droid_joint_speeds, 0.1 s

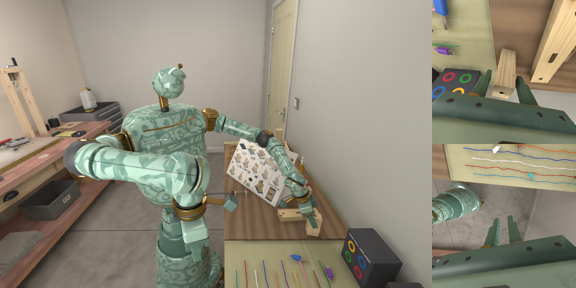R joints 118 26 -112 61 -102 110 -71, 586 -231 353, 0 0 -100, 91 -41 0, 17. L joints 75 37 -87 69 -151 80 54, 626 333 87, 36 25 -90, -58 81 0, 52. Torso joints 382. Base. Camera 871 -389 765, -70 58 -41, 65 76 -5

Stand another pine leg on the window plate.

[0.00, 0.00, 0.00, 0.00, 0.00, 0.00, 0.00, 0.85, -0.06, -0.11, -0.14, -0.23, 0.10, -0.27, 0.12, 0.53, -0.001, 0.000, 0.000, 0.00]
